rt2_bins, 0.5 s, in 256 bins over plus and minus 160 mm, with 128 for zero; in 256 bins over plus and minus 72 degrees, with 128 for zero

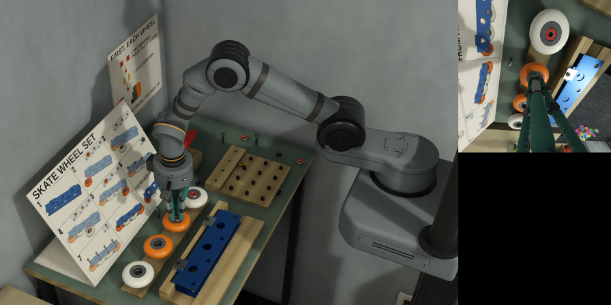R 594 139 64, 0 0 -100, -49 -87 0, 12. Base. Camera -27 1135 1304, 32 -68 -66, -90 -43 1

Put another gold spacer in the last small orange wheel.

0 117 70 141 128 128 128 204 128 128 128
